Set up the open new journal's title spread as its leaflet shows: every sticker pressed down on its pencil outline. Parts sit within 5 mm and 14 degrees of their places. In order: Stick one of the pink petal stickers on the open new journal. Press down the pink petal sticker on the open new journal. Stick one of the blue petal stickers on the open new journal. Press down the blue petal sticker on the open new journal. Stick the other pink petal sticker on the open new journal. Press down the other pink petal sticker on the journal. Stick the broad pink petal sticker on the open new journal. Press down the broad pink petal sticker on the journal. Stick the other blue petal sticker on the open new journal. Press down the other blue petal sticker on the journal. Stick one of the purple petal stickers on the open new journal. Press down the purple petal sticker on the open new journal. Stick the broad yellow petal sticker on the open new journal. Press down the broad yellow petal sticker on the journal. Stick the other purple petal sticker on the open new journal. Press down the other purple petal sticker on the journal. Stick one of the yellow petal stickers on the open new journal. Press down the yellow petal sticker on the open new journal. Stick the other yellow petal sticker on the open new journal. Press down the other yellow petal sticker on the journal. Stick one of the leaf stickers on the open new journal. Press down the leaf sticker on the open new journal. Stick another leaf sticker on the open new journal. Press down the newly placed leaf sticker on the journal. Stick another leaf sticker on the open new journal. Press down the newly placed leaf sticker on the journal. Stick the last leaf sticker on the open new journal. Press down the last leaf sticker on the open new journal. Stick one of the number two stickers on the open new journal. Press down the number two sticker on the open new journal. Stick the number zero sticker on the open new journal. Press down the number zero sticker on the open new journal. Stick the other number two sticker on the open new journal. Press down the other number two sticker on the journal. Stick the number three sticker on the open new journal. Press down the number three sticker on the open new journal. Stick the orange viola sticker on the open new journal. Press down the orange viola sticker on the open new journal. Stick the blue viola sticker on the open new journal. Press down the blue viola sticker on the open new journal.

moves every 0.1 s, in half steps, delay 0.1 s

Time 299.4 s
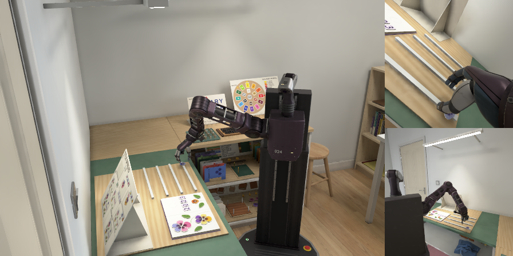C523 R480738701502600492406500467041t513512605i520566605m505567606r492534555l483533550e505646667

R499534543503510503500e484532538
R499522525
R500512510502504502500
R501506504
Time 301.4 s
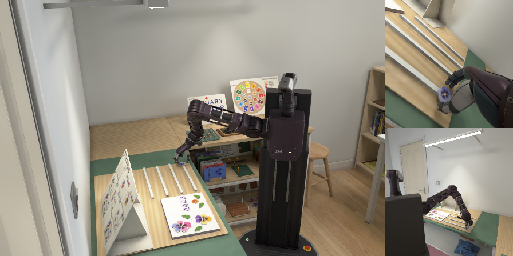C523 R477747710500600495404498473041t513512605i520566605m505567606r492534555l483533550e501654678

hold
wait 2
R504498499t500506500i500495500m500494500
hold
Ri500495500m500494500
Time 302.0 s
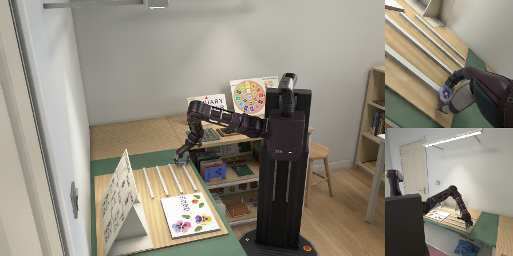C523 R477749710500600495404498473040t513513605i520565605m505566606r492534555l483533550e500655678

Rt500504499i500499500m500498499
Rr500500499l500500499
Rt500505499i500498500m500497499
Rr499500498l500500498
hold
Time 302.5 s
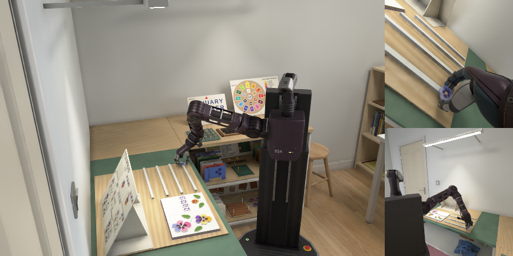C523 R477749710500600495404498473032t513517605i520562606m505562605r492534554l482533549e500655678

hold
R502498500
R502494500
R502488500
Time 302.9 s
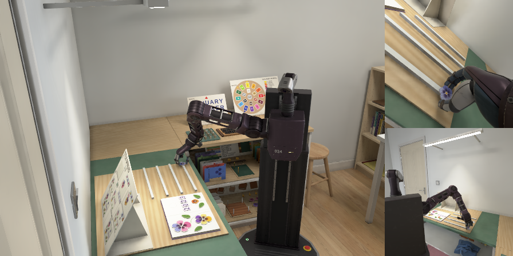C523 R477748710500600495404498473031t513517605i520561606m505561606r491534553l482533548e500655678

R502482498
R502480498
hold
R502494500
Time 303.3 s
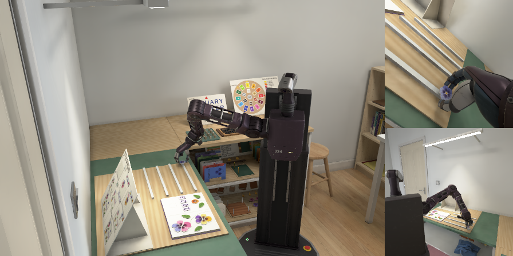C523 R477745710500600495404498473031t513517605i520561606m505561606r491534553l482533548e501654677

hold
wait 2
R497484488500496502500
R493466477500492502500
R489444457500488500500
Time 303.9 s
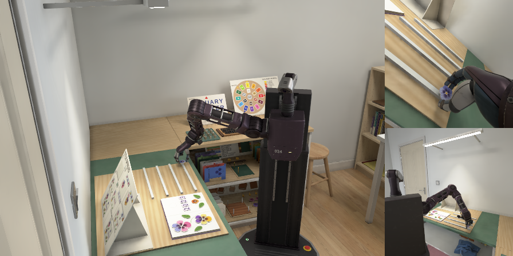C523 R477744709499600495404498472031t513517605i520561606m505561606r491534553l482533548e501653676

R484432438500486500500
R477424415500488500500e541434436
R474426397
R473434383498502500500
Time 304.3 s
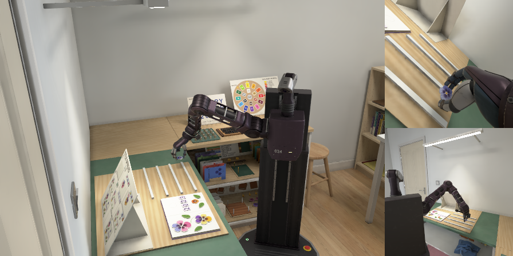C523 R473731698500600495407498464031t513517605i520561606m505561606r491534553l482533548e507642665

R473446375498508500500
R476460372500516498500
R477472368500520500500e567482412
R483484365498524500500e566492418
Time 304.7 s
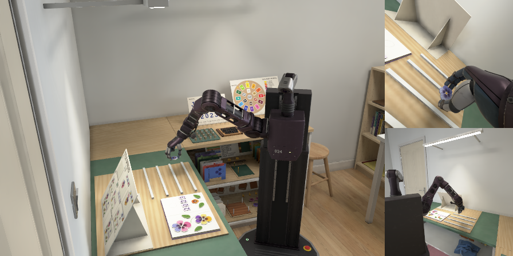C523 R467720673500600495405498469031t513517605i520561606m505561606r491534553l482533548e519633647

R487494366498526500500e560502426
R492508367500524500500e552514429
R496520368500522500500e542522440
R502536369498516500500e531532444
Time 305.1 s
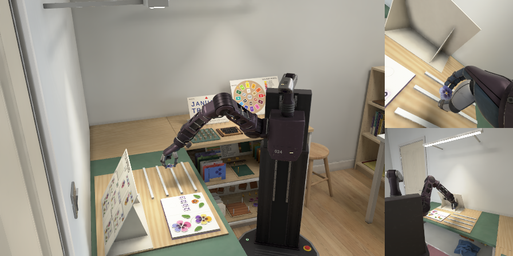C523 R464719646499600495401498485031t513517605i520561606m505561606r491534553l482533548e532633631

R507550374e522542448
R515564388500496502500e516560443
R520576402500488502500
R520576424498482500500
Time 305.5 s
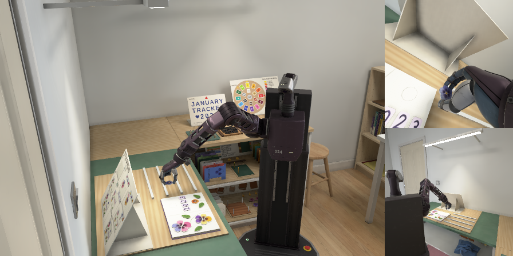C523 R465729621499600495400498492031t513517605i520561606m505561606r491534553l482533548e537641619

R519568447498482500500
R514550470498484500500
R511534483500488500500
R507520492
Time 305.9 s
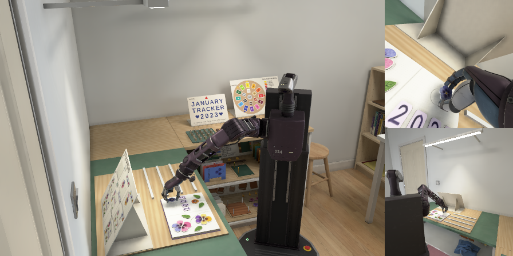C523 R468743608499600495402498480031t513517605i520561606m505561606r491534553l482533548e540656610

R504514499
R502508502
R502504502
R502502502
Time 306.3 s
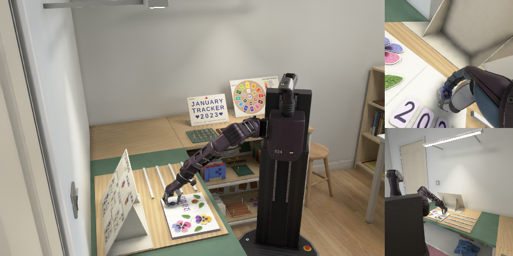C523 R468747607500600495403498478031t513517605i520561606m505561606r491534553l482533548e540660609

hold
hold
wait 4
R503498503
hold
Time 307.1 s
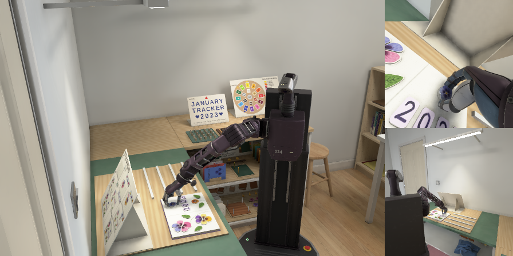C523 R468747607499600495403498478031t513517605i520561606m505561606r491534553l482533548e540660608

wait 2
Rt500502500i500499500m500499500
Rt500499500i500499500m500499500
Rt500498500i500502500m500502500
Rt500496500i500504500m500504500
hold
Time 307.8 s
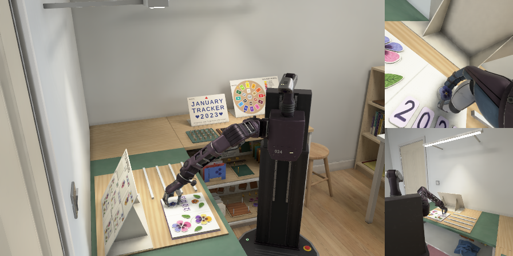C523 R469747607499600495403498478034t513515605i520562606m505562606r491534553l482533548e540660608

Rt500498500i500503500r500500501l500500501
hold
Rr500500502
R500494502l500500501
R502490502
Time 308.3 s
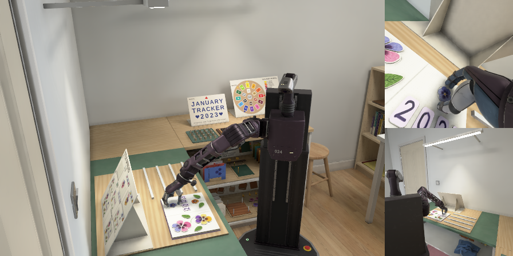C523 R469747607499600495403498478039t513513605i520566606m505565606r491534554l482533549e540660608

R509486504501500496500l500500501
R524488509503500487500i500499500
R531492512504500483500
R527494511503500485500
